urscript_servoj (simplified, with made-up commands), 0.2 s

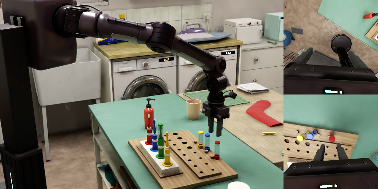R joints 75 58 -108 52 -59 12 100, 487 -537 146, 0 0 -100, -19 -98 0, 36. L joints -1 135 22 124 -73 46 141, 369 298 535, 0 0 -100, 0 -100 0, 110. Torso joints 921. Base. Camera -718 -1385 809, 65 69 -32, 72 -69 -3
right: servoj([1.3004, 1.0056, -1.8916, 0.9135, -1.0364, 0.2040, 1.7453])
right: rq_move(172)
left: servoj([-0.0241, 2.3546, 0.3800, 2.1675, -1.2794, 0.8008, 2.4597])
left: rq_move(0)
set_torso([0.921])
set_base([0.000, 0.000, 0.0000])

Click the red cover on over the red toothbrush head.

right: servoj([1.2457, 0.9232, -1.9005, 0.7675, -0.9965, 0.2582, 1.7139])
left: servoj([-0.0178, 2.3516, 0.3787, 2.1727, -1.2822, 0.8014, 2.4601])
set_base([0.000, 0.000, 0.0002])
